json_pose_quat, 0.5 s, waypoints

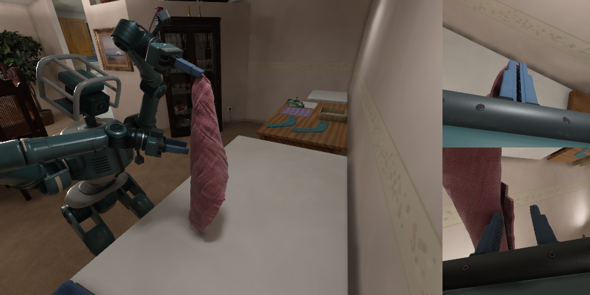R 484 41 1116, 66 67 -34, -71 70 -1, 40. L 567 38 1359, 86 27 -43, 31 -95 0, 3. Base. Camera 894 -419 1422, -44 77 -46, 87 49 -2
{"right": {"position": [0.484, 0.041, 1.116], "rotation": [0.532, -0.317, 0.755, 0.217], "gripper": 0.040}, "left": {"position": [0.567, 0.038, 1.359], "rotation": [0.080, -0.836, -0.132, -0.527], "gripper": 0.003}, "base": [0.000, 0.000, 0.000]}

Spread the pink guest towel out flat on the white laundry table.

{"right": {"position": [0.511, 0.063, 1.102]}, "left": {"rotation": [0.081, -0.836, -0.132, -0.527], "gripper": 0.000}}
